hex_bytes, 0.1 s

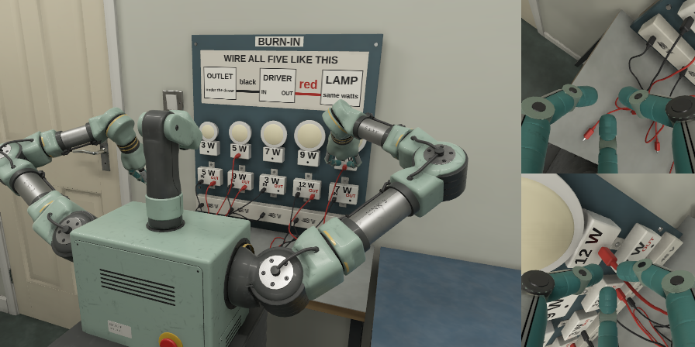R 259 268 1086, 24 62 74, -20 78 -59, 17, tips 0 -14 144, 15 9 146, -15 9 145. L -344 360 1139, 21 83 52, 60 -53 60, 24, tips 0 20 146, 17 -10 147, -17 -10 147. Base. Camera 583, 1 28 96, 100 -2 0

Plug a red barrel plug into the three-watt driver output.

83F83470177B8077FAD7480080080080E8078058008008007A680E8207E87EF982D528008008008008008008008008007FC8007FE
